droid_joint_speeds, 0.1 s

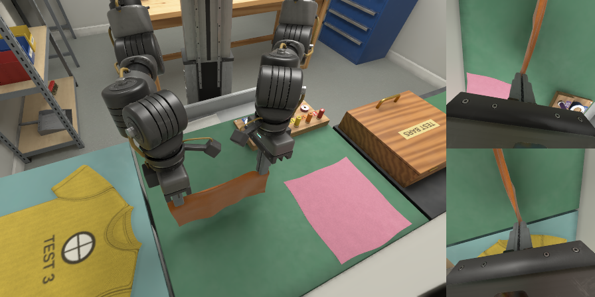R joints 26 -7 2 79 -35 -100 -68, 580 -165 953, 12 3 -99, 97 22 12, 2. L joints 23 -9 -30 83 10 -100 -56, 536 37 954, 14 -3 -99, -97 -23 -13, 2. Torso joints 944. Base. Camera 833 -127 1406, -63 14 -76, 19 98 2

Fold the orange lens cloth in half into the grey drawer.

[-0.41, -0.09, 0.13, 0.61, -0.14, -0.08, -0.12, 0.97, -0.31, 0.17, -0.29, 0.51, 0.05, 0.00, 0.25, 0.97, 0.000, 0.000, 0.000, 0.00]
